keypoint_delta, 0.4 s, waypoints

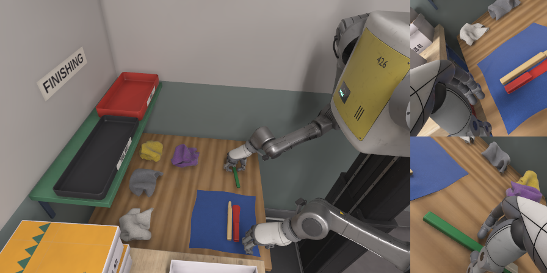R 179 876 742, 1 100 0, -100 1 -9, 13, tips 16 30 122, 18 71 124, 7 47 80, -10 44 71. L 213 783 346, 0 100 0, 100 0 -8, 40, tips 14 -23 134, 25 -79 136, 6 -79 136, -12 -79 131. Base. Camera 885, 3 66 75, 100 -4 0

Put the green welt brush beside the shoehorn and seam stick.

R500505500501500501501500500t500500500i500500500m500500499r500499500 L500500500505500500496500500t500500500 B500500500
